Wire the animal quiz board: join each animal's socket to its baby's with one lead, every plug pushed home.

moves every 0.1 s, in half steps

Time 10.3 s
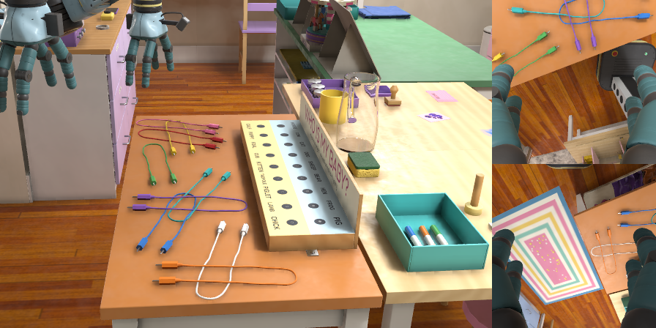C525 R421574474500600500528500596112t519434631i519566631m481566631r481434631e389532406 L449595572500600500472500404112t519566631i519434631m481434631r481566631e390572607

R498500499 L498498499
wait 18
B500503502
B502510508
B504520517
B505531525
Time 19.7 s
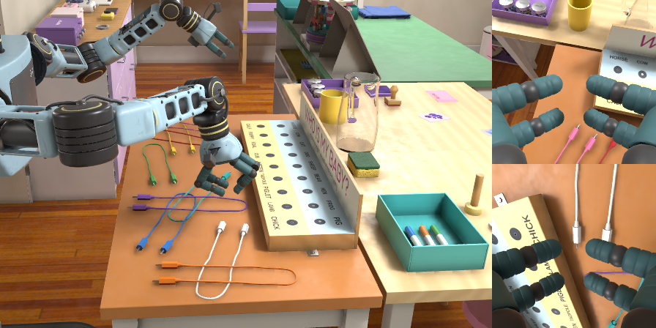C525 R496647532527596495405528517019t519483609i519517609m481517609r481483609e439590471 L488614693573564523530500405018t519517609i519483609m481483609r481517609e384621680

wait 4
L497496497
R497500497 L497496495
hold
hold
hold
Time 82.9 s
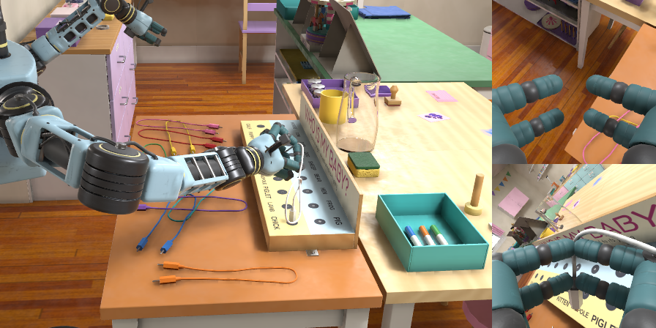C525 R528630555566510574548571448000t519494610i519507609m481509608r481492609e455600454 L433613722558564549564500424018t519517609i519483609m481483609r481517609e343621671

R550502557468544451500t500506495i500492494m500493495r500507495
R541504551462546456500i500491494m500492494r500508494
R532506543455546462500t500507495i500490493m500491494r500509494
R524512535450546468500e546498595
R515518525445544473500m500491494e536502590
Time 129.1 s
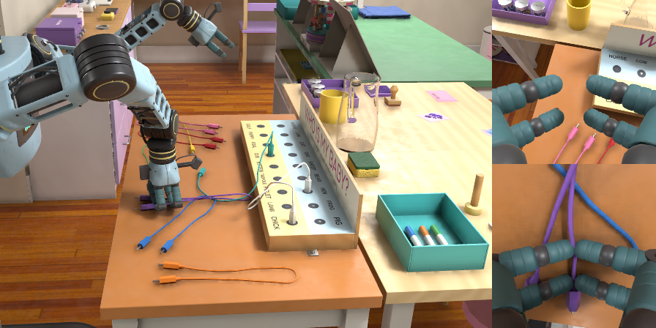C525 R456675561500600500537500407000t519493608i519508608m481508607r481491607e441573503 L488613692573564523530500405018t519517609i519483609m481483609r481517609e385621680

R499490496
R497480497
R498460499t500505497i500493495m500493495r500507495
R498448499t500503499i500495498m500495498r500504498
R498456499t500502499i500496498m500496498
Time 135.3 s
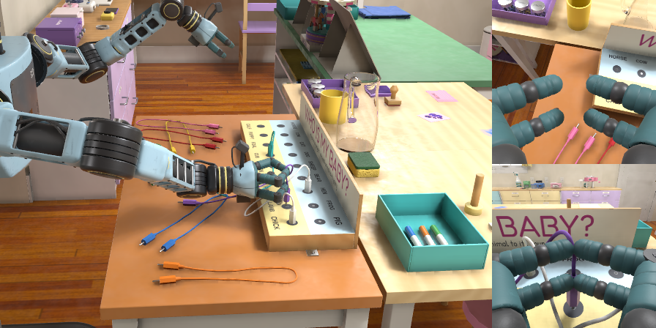C525 R528646548599500511511500401000t519493609i519507608m481507608r481493608e445603485 L489613692573564523530500405018t519517609i519483609m481483609r481517609e385621680

R502510499
R502512501
R502512501
R500516500t500506496i500492494m500493495r500507495
R499520498t500507495i500491493m500491494r500508494
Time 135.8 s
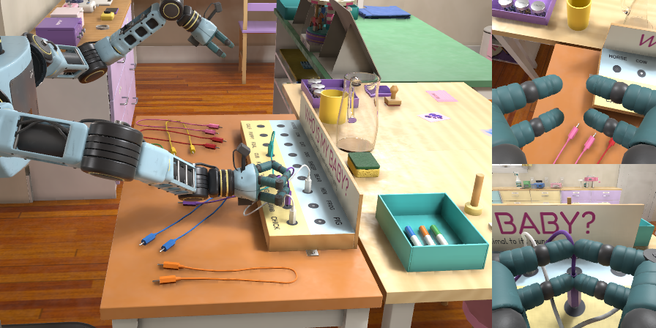C525 R529648549599500511511500401000t519493608i519507608m481507608r481493608e445605486 L488613692573564523530500405018t519517609i519483609m481483609r481517609e385621680

R499522498i500490492m500490493r500510493
R499524496t500508494i500488491m500489491r500511491
R497526497t500509493i500487490m500487490r500512490
R499526496i500486489m500487489r500513489
R499520498
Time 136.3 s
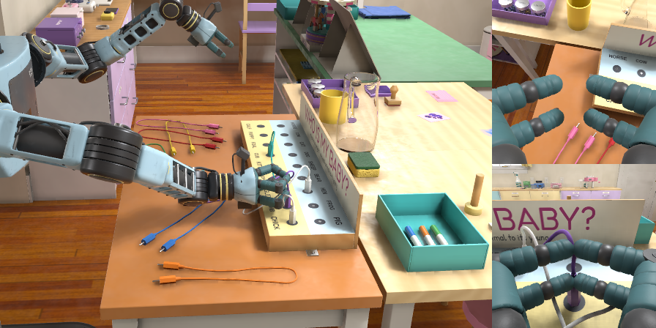C525 R529650548599499511511500401000t519493608i519507608m481507608r481493608e445606487 L488613692573564523530500405018t519517609i519483609m481483609r481517609e385621680

hold
hold
hold
R499510498
R499500498i500487489e500490500
R499498498t500505495i500492493m500492493r500508493
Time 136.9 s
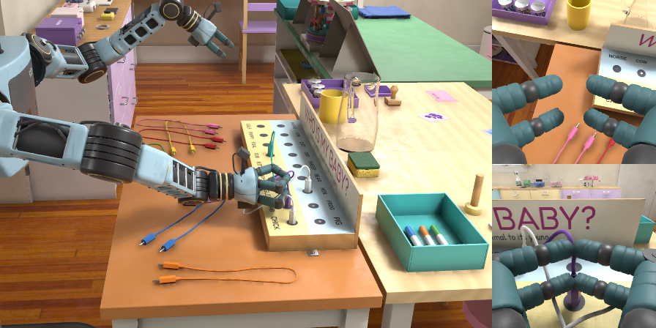C525 R529650548599500511511500401000t519493608i519507608m481507608r481493608e445606487 L488614692573564523530500405018t519517609i519483609m481483609r481517609e385621680

Rt500496499i500502498m500502498r500498498
Rt500490501i500510501m500510501r500491501
Rt500489501i500511501m500511501r500489501
Rt500491501i500511501m500512502r500489502
Rt500497500i500505501m500506501r500495501
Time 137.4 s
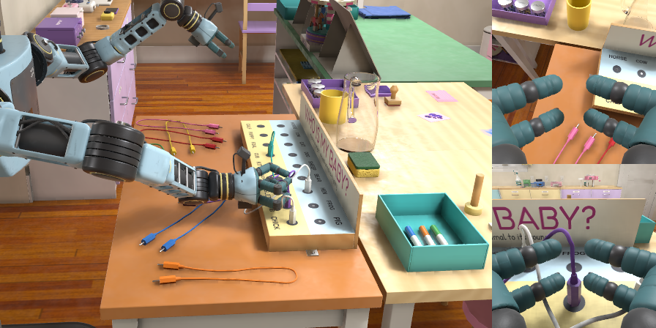C525 R529650548599500511511500401020t519482609i519518609m481518609r481482609e445605487 L489613692573565523530500405018t519517609i519483609m481483609r481517609e385621680

Rm500502500
Ri500499500m500499500
Ri500499500r500501500
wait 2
R489496499 L498498499504504499500
R481490497 L497498497510510499500
R472476495 L498498492524522496500
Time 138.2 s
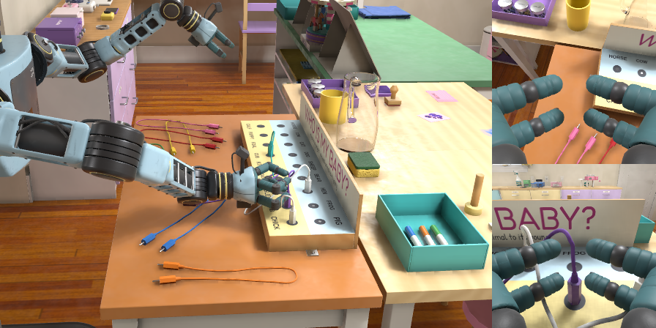C525 R528649549599500511511500401020t519482609i519518609m481518609r481483609e445604486 L489613692574564523528502404018t519517609i519483609m481483609r481517609e384621680

R469458494 L496500486538536494500
R478420494502500499500 L497500474547546492500
R488382493 L496500462553550490500
R493360475506498498500 L496500445555552488500
R495362452508496498500 L496500431554552486500
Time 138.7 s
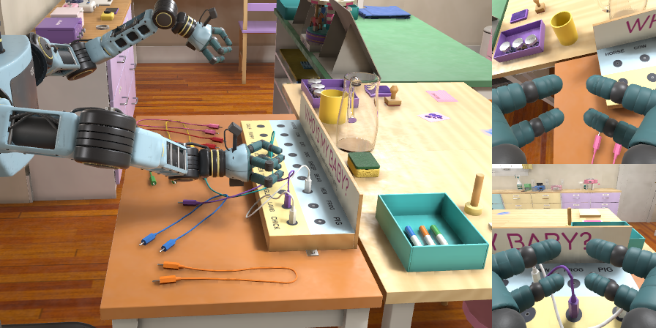C525 R524632547599500511511501401020t519482609i519518609m481518609r481483609e443595479 L489613687583553518501531405018t519517609i519483609m481483609r481517609e375620682

R495390410510494497500 L496500416554552484500
R497422379510494497500e435462387 L498500405553550482500
R496458354510496497500 L499500395554550477500
R498480343 L499502386553548475500
R499494341506498498500 L497500381553548473500
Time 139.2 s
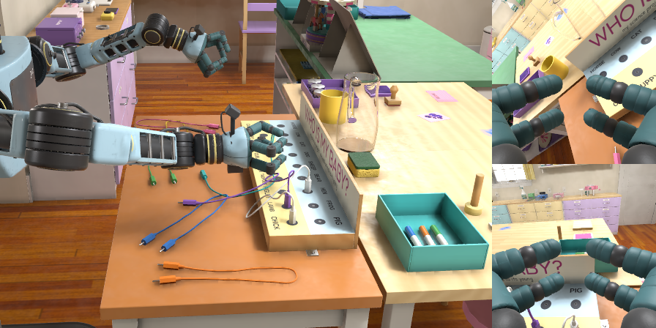C525 R523617524599498515515507401019t519482609i519518609m481518609r481483609e430588457 L489613668593536504477566428018t519517609i519483609m481483609r481517609e369623682

R499498339 L497502379552548472500
R500502338 L497502381552546470500
R500500338 L498502383551546468500
R505500339498502499500 L497502387551544466500
R505500341496504499500 L496502391550544464500
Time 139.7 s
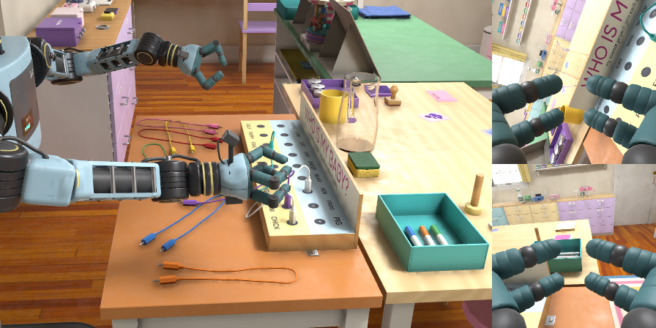C525 R524617492599497515516508402019t519482609i519518609m481518609r481483609e411594440 L489613643597518483477591466018t519517609i519483609m481483609r481517609e368626681

R509498340492504500500 L496502398549544460500
R509498347492506502500 L495502404549542458500
R507500372490506503500 L494502408548542456500
R505500403488508503500 L493502413548540456500
R502500444 L493502419548540454500
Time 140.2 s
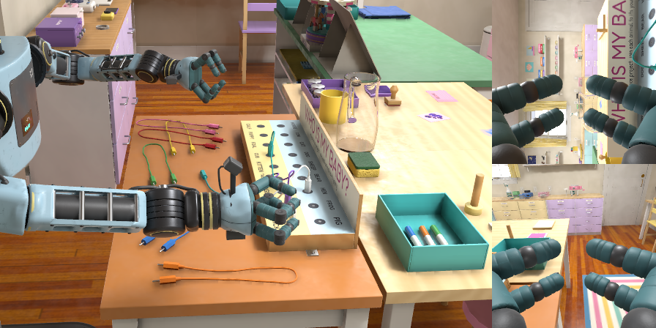C525 R526617463599499512512502401019t519482609i519518609m481518609r481483609e400599435 L488613622591500459501600504018t519517609i519483609m481483609r481517609e371626681

R502498475 L494502423548538454500
L494502429545538453500
L492502432545538451500
L493502436545538451500
L492502438544538449500
